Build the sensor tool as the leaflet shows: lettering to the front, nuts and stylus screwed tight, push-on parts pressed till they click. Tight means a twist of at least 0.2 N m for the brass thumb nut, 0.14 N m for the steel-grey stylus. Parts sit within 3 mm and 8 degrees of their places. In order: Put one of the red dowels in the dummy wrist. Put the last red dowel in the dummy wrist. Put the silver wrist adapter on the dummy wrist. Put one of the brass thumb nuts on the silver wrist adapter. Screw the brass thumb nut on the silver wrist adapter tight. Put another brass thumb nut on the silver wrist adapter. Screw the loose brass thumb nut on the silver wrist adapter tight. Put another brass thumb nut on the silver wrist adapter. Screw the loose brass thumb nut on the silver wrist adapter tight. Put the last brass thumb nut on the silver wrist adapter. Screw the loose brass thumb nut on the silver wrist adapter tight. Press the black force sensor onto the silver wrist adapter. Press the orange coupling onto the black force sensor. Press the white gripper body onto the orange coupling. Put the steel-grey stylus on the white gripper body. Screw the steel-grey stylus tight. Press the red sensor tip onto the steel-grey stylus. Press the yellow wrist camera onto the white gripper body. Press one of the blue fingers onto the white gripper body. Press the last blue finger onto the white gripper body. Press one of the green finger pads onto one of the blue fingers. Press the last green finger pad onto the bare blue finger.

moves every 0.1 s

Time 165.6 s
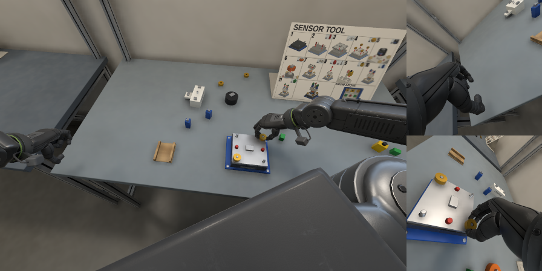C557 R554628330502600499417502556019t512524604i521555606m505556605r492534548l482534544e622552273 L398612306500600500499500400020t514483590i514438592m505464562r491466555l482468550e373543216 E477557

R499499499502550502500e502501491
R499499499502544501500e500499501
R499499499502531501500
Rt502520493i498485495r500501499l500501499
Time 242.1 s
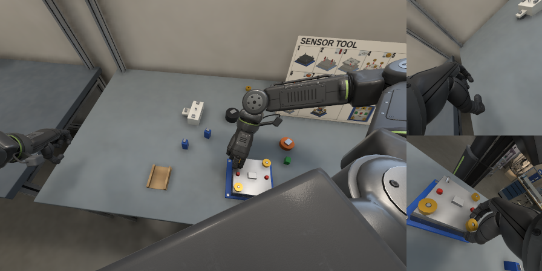C558 R530629307499600500462500407033t513517604i520562606m505563605r492534553l482533549e600554310 L398611306500600500499500400020t514483590i514438592m505464562r491466555l482468550e373543215 E477557

R500499499500428499500e440484546
R500499499501428499500e432469544 Le500498501
R501499500501430499500r500500501e429460538
R502499501501438498500e434463529
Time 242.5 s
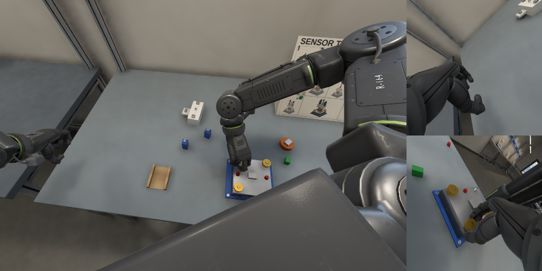C558 R529629307498600500537500407033t513516604i520562606m505563605r492534555l482533550e581547323 L398611306500600500499500400020t514483590i514438592m505464562r492466555l482468550e373543215 E477557

R503499501501449498500e446471519
R503498501501466498500
hold
hold
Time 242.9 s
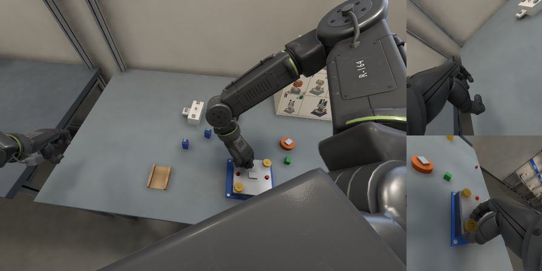C558 R530628307500600500575500433033t513516604i520562606m505563605r492534555l482533550e568540328 L398611306500600500499500400020t514483590i514438592m505464562r491466555l482468550e373543215 E477557

hold
hold
hold
R501500499500501500500t500502500i500496500m500498500e497497501
R501500499500503500500t500504500i500494500m500496500e500499500
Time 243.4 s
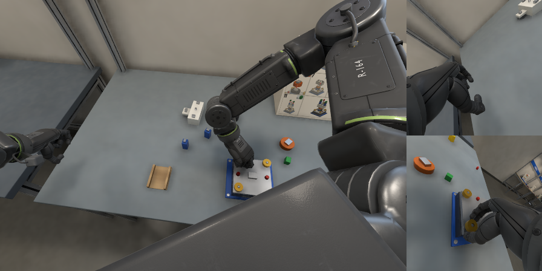C558 R530629307500600500575500434032t513517604i520560606m505562605r492534555l482533550e567540328 L398611306500600500499500400020t514483590i514438592m505464562r491466555l482468550e373543215 E477557

Rt500504500m500496500e500499500
R501501499500503500500t500504500i500494499m500496500
Rt500503500i500494499m500496500
R500500499500505500500t500503500i500495500m500496500
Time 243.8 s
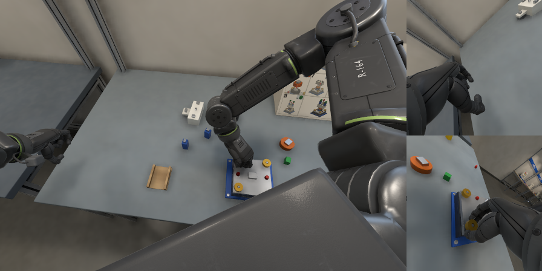C558 R530629307500600500573500432023t513521604i520554605m505557605r492534555l482533550e567539328 L398611306500600500499500400020t514483590i514438592m505464562r491466555l482468550e373543215 E477557

R500499499500517500500t500499500i500501500m500496500
R500499500500533500500t500504499i499499499m500499499e523504493
R501500500500549500500t501512497i499494498m500496498r500500498l500500499
R501500500500560501500t502520494i498490497m500493497l500500498
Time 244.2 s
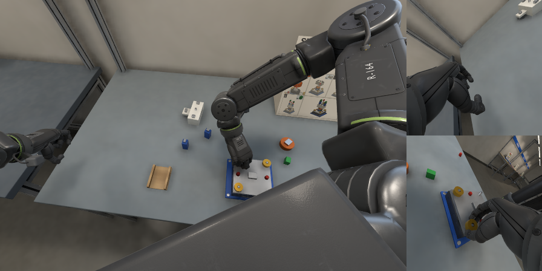C558 R530629307500600500545500411021t512522604i520555605m505556605r492534554l482533549e573540326 L398611306500600500499500400020t514483590i514438592m505464562r491466555l482468550e373543215 E477557

R501500499500566501500t502520494i498489497m499491497r500500497e561522471
R500500499500568501500t503519494i498488496m499490496l501500498e567531462 Le500501502
R501500499500569500500t502515496i498489497m500492498r500500498l501500498e565532455
R501499500500569500500t502518494m500492497r500500498
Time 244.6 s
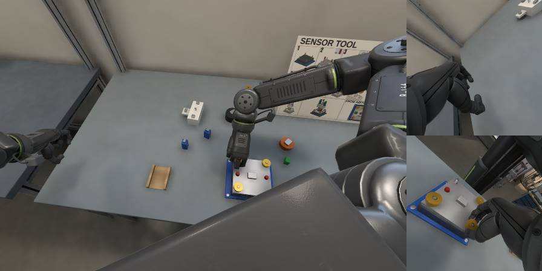C558 R529629307500600500473500404020t513523604i520554605m505555605r492534552l483533547e592548316 L398611306500600500499500400020t514483590i514438592m505464562r492466555l482468550e373543215 E477557

R501500500500569500500t501519494i498489496r500500498l500500498
R501500500500569500500t502519494r499500498l500500498
R501500500500568500500r499500498
R501500500501568501500
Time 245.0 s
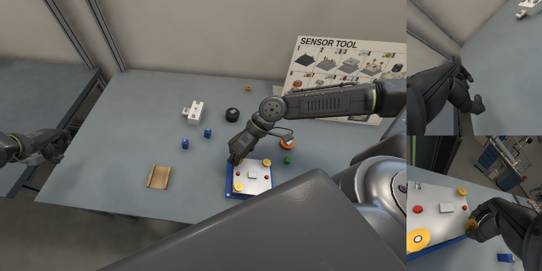C557 R530629307501600500415501448019t512524604i520555605m505556605r492534549l482533545e608552301 L398611306500600500499500400020t514483590i514438592m505464562r491466555l482468550e373543216 E477557

R501500500501565501500r500501498l500501499
R501500500501560501500
R500499500501552501500
R500499500501543502500t502517495i498486496m500490496r500501499l500501499
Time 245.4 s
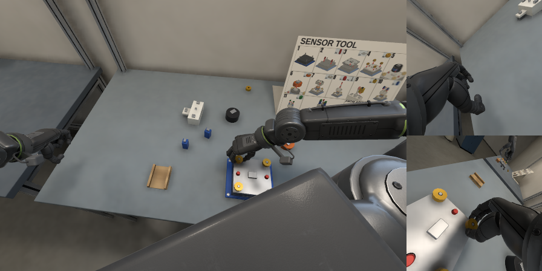C557 R530629308502600499400502503019t513524604i520556605m505556605r492535548l482534544e616552288 L398611306500600500499500400020t514483590i514438592m505464562r491466555l482468550e373543216 E477557

R500499500501528502500
hold
hold
hold
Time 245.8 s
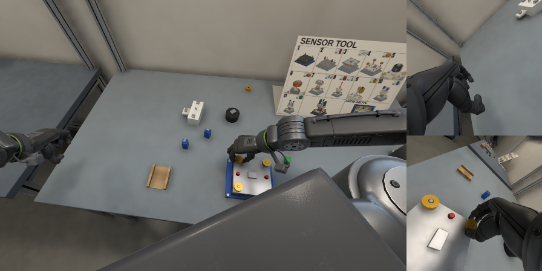C557 R530629307500600499404500528019t514523604i521555605m505555605r492535547l482535543e617552285 L398611306500600500499500400020t514483590i514438592m505464562r491466555l482468550e373543216 E477557

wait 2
Rt500514496i498490497m500493498r500501500
Rt500505499i499497499m500498499r500501500
Rt500499500i500501500m500501500r500499500
R500500500500496499500t500499500i500501500m500501500r500499500
R501501500500486499500t500498500i500501500m500502500
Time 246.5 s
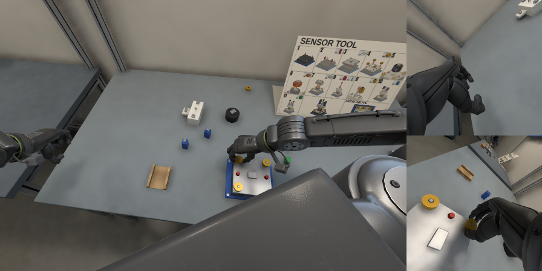C557 R530629307500600500404500526023t514522604i521557606m505557605r492535547l482535543e617552285 L398611306500600500499500400020t514483590i514438592m505464562r491466555l482468550e373543216 E477557

R501501500500473499500t500498500i500502500m500502500
R501501499500460500500t500495500i500506500m500505500r500500501l500500501
R500499499500449501500t499495500i499506499l500499503
R499498499500441501500r500499505
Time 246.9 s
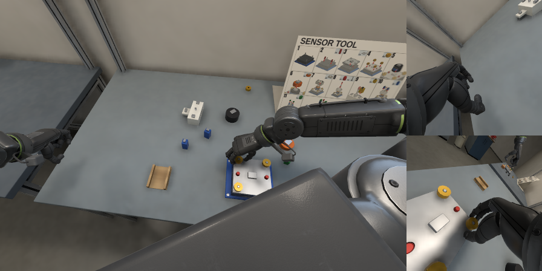C558 R530629307502600500401502485032t513517604i521563605m505562605r492535548l482534545e615552289 L398611306500600500499500400020t514483590i514438592m505464562r491466555l482468550e373543216 E477557

R498498499499434501500i499501500r500499504l501499504
R498498499499431501500l500500503
R498498499499429501500i500499500r500500502
R499498499499428501500i500499500r500500502
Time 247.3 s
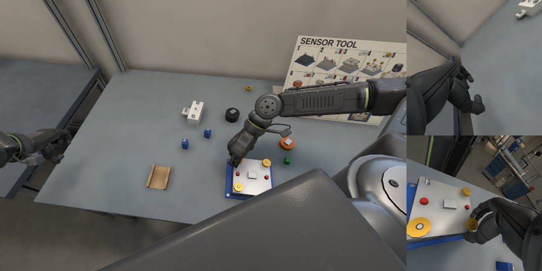C558 R530629307501600501430501429034t513516604i520563605m505562605r492534552l482534548e606553302 L398611306500600500499500400020t514483590i514438592m505464562r492466555l482468550e373543215 E477557

R499499499499428500500l500500501e453504547
R499499499499428500500r500500503l501499502e448497546
R499499499500428499500r500500502e439483547
R500499499500428499500e432469544 Le500500501
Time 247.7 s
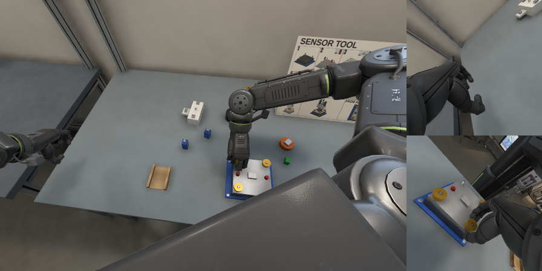C558 R529629307499600500499500400034t513516604i520562605m505562605r492534555l482533550e591553316 L398611306500600500499500400020t514483590i514438592m505464562r491466555l482468550e373543215 E477557

R501499500501430499500e427460539
R502499501501438498500e435463529
R503499501501449498500e442465520
R503499501501466498500
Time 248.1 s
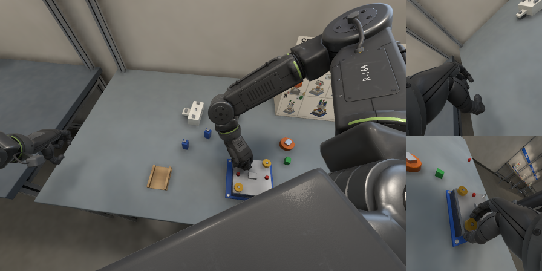C558 R530629307499600500568500426034t513516604i520562605m505562605r492534555l482533550e572542327 L398612305500600500499500400020t514483590i514438592m505464562r492466555l482468550e373543215 E477557

hold
R502499500
hold
hold
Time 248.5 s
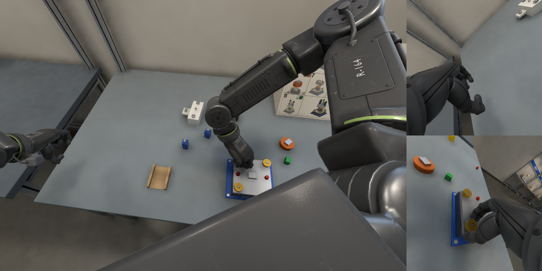C558 R530629307500600500575500434034t513516604i520562605m505562605r492534555l482533550e566539328 L398611305500600500499500400020t514483590i514438592m505464562r492466555l482468550e373543215 E477557

hold
R501500499500498500500t500503500i500497500m500497500
R501500499500496500500t500505500i500495500m500495500
Ri500495500
Rt500504500i500495500m500495500
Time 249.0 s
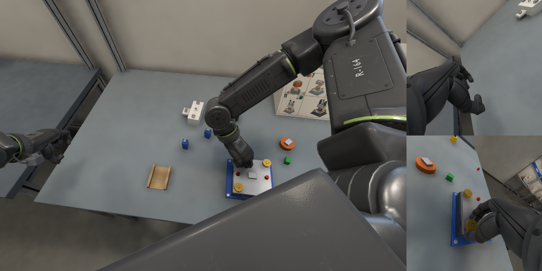C558 R530629307500600500577500436027t513519604i520559605m505559605r492534555l482533550e566539328 L398611306500600500499500400020t514483590i514438592m505464562r491466555l482468550e373543215 E477557

R500500500500500500500t500504500i500495500m500495500
R500500499500504500500t500499500i500495500m500495500e500498500
R501500499500518500500i500495500m500501500e511501497
R501500500500534501500t500507498i499497499m500496498r500500499l500500499
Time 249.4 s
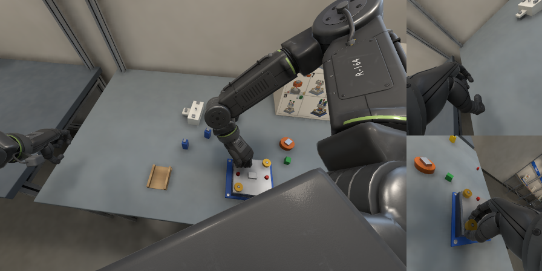C558 R530629307500600500574500433023t513520605i520555606m505556606r492534555l482533550e566538328 L398611306500600500499500400020t514483590i514438592m505464562r491466555l482468550e373543215 E477557

R501500500500551501500t501516496i498493498m500493497r500500498l500500498e538506488
R500500500500561501500t502519495i498492497m500491497e553513481
R500500499500567500500t502514496i499493497m500493497r500500497l501500498e564526472
R500500499500569500500t502515496i499491497m500492497l501500498e569533463 Le500501502
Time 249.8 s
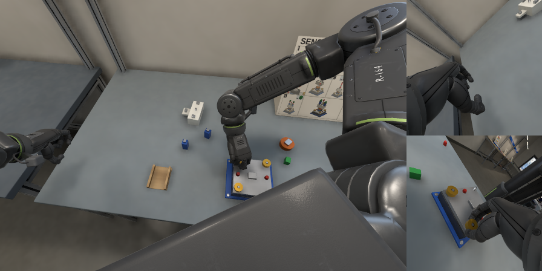C558 R530629307500600500524500403020t513523604i520555605m505556605r492534553l482533548e580542323 L398611305500600500499500400020t514483590i514438592m505464562r491466555l482468550e373543215 E477557

R501500499500570500500t501512496i499492497r500500498e568532455
R501499500500571500500t500515496i498491498r500500498l500500498
R501499500500571500500t500513497i498492498m499493498r500500498l500500498
R501499500500571500500t501515496r500500498
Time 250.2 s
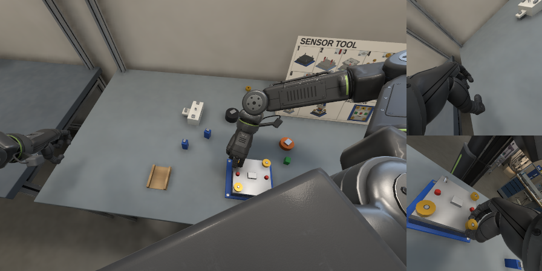C558 R530629307501600500450500413020t513523604i521554605m505556605r492534551l483533546e600551309 L398611306500600500499500400020t514483590i514438592m505464562r491466555l482468550e373543215 E477557

R501500500500570501500t502517495i498490497m499491497r500500498l500500498
R500500500501569501500t502519494i498489496m500489496r500501498
R500500500501566501500t502518494
R500499500501561501500l500501499
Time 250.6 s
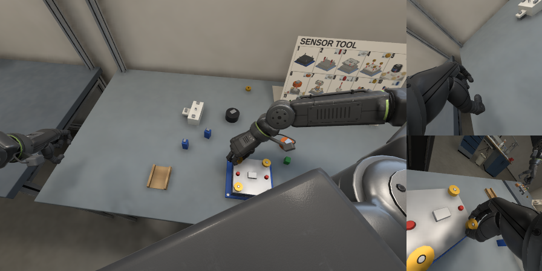C557 R530629308502600500407501463019t513524604i521555605m505556605r492534549l482533544e613552294 L398611306500600500499500400020t514483590i514438592m505464562r492466555l482468550e373543216 E477557

R500499500501553502500r499501499
R500499500501544502500
R500499500501529502500
R500499500500516501500
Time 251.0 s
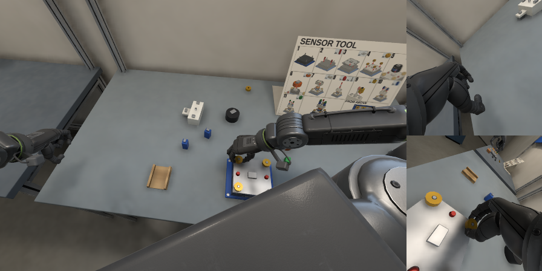C557 R530629308501600500403501523019t514524604i521555605m505555605r491535548l482534543e617552286 L398612306500600500499500400020t514483590i514438592m505464562r492466555l482468550e373543216 E477557

hold
hold
hold
hold
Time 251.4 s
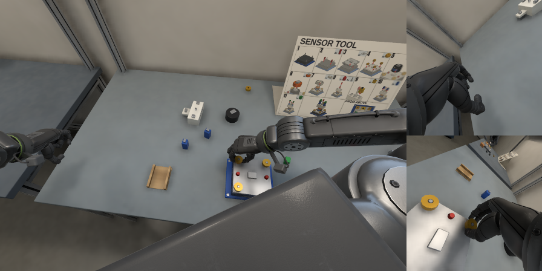C557 R530629307500600499404500529019t514524604i521555605m505555605r491535548l482534543e617552285 L398612306500600500499500400020t514483590i514438592m505464562r492466555l482468550e373543216 E477557

R500500499501499500500t499514496i498491498m500493497r500501499
Rt500505499i499497499m500497499
R501500500501498500500t500499500i500501500m500501500r500499500
R501500500501496500500t500499500i500501500m500501500r500499500
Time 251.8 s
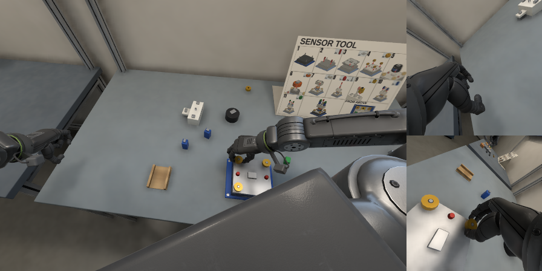C557 R530629307500600500404500528022t514522604i521556605m505557605r492535547l482534543e617552285 L398612306500600500499500400020t514483590i514438592m505464562r491466555l482468550e373543216 E477557

R501500500500485499500t500498500i500502500m500502500
R501500499500473499500t500498500i500502500m500502500
R500500499500459499500t500495500i500505500m500505500r500500501l500500501
R500500499500450500500t499496500i499505500m500505500r500500503
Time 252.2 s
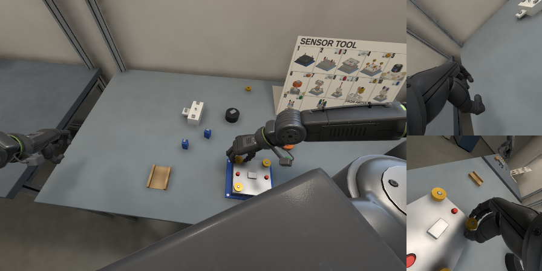C558 R530629307502600500400502499029t514519604i521561606m505560606r492535548l482534544e616552287 L398612306500600500499500400020t514483590i514438592m505464562r492466555l482468550e373543216 E477557

R499499499500441501500m500504499r500499503l500499504
R499498499499434502500t499498500i499501500r500499506l500499503
R498498499499430502500t499499500m500500499
R498498499499428501500m500499500l500500501
